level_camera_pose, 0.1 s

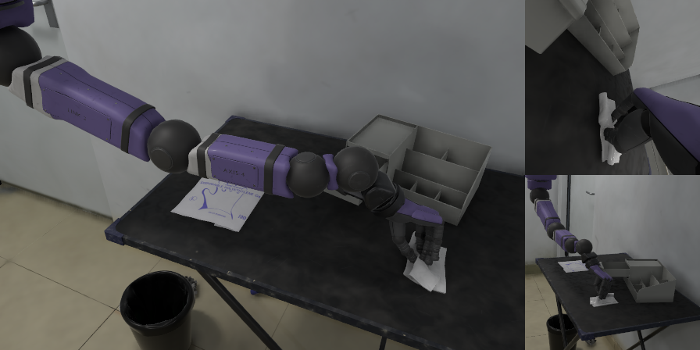R 289 574 556, 19 92 -34, 91 -4 41, 0, tips 15 40 121, 21 59 122, 3 51 124, -13 50 120, -28 52 107. Base. Camera 1352, 0 57 82, 100 0 0
R572644389519592466591496541000t500500500i500500500m500500500r500500500l500500500 B500500500

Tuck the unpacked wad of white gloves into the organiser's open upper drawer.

Rt502516494i500496499m501492496r500499500l500499500
